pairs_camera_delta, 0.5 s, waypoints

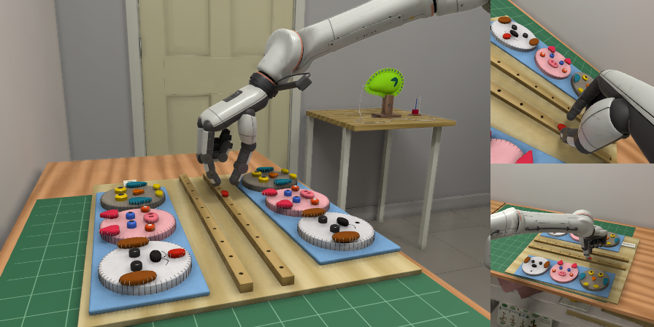R -42 28 869, -5 97 25, -95 3 -30, 6, tips 21 46 177, 22 86 178, 9 62 106, -14 57 94, -31 55 85. Base. Camera 321, 1 -96 -26

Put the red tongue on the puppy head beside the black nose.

position x=+0 y=+24 z=+8 rotation rx=-0.8 ry=-1.0 rz=+2.5 grip=+1 thumb thumb_x=+0 thumb_y=+0 thumb_z=+0 index index_x=+0 index_y=+1 index_z=+0 middle middle_x=+0 middle_y=+0 middle_z=+0 ring ring_x=+0 ring_y=+0 ring_z=+0 little little_x=+0 little_y=+0 little_z=+0
